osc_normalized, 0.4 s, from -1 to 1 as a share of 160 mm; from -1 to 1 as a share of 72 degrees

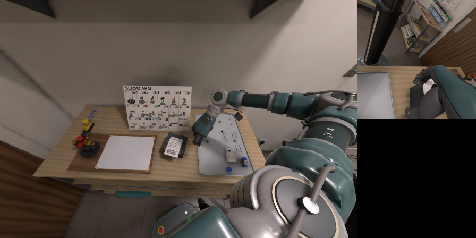R 333 -297 161, 0 3 -100, -31 95 3, 54, tips 15 12 125, 24 81 125, 6 82 126, -10 41 66, -22 39 59. Base. Head -29 50. Camera 119 -43 690, 56 -31 -77, -49 -87 0

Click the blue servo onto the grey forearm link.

[-0.413, -0.422, -0.115, 0.005, 0.000, 0.207, -0.12, 0.000, 0.000, 0.000, 0.000, 0.000, 0.000, 0.000, 0.000, 0.000, 0.000, 0.000, 0.000, 0.000, 0.000, 0.000, 0.000, 0.000, 0.000, 0.000, 0.000]
